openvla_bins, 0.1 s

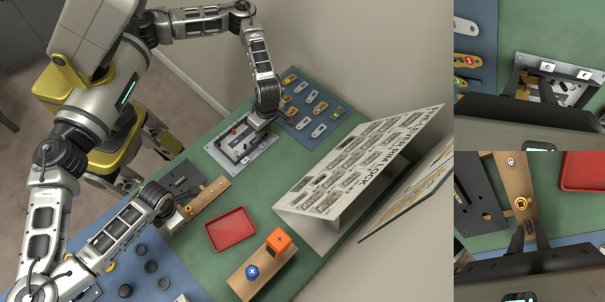R -151 204 894, 7 47 88, 66 64 -39, 22. L 121 -62 1011, 5 46 88, -74 61 -28, 38. Base. Camera 896, -6 -47 -88

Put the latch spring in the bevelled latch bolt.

128 128 128 128 128 128 51 128 128 128 128 128 128 73 128 128 128
